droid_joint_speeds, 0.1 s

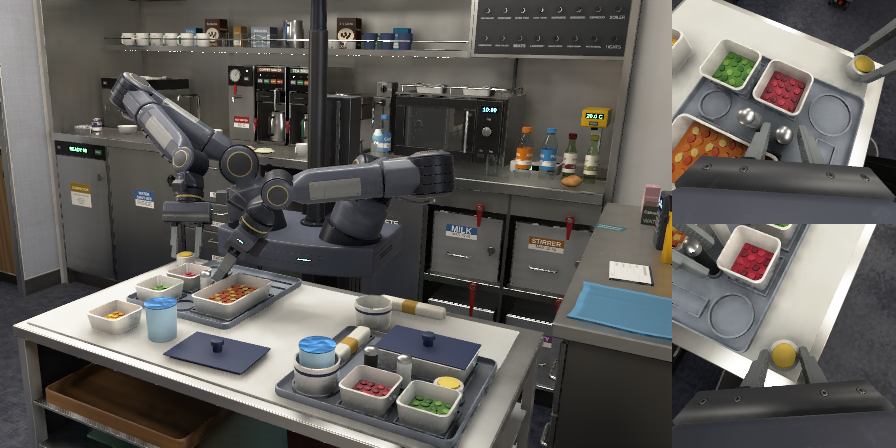R joints 52 39 69 138 85 -45 60, 382 -155 33, 40 18 -90, 41 -91 0, 43. L joints 33 66 70 105 109 -51 -14, 482 9 44, 13 -53 -84, -97 -25 0, 38. Torso joints 522. Base. Camera 1530 688 491, -90 -36 -26, -38 93 2

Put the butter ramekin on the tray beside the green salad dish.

[0.21, -0.43, 0.51, -0.13, 0.88, 0.03, -0.53, 0.66, 0.12, -0.23, 0.32, -0.01, 0.29, -0.26, -0.07, 0.65, -0.007, 0.000, 0.000, 0.00]
